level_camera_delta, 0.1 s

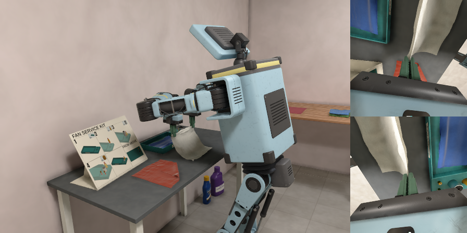R 92 495 1753, 1 100 1, -83 0 56, 2. L -31 496 1578, 0 100 -1, 82 -1 -58, 3. Base. Camera 635, -1 24 97, 100 4 0

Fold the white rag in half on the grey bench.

R470525521501500501498 L471525521501500500503 B500500500
